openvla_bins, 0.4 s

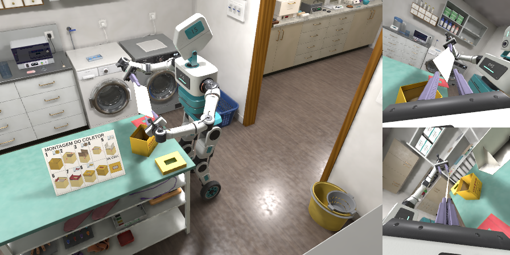R -377 -297 2050, 52 73 -43, -57 68 46, 2. L -256 -73 1800, -34 -47 82, 75 -66 -7, 46. Base. Camera 1348, 1 -79 -61

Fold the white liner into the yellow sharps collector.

136 133 128 98 125 138 0 126 124 125 166 151 106 92 128 128 128
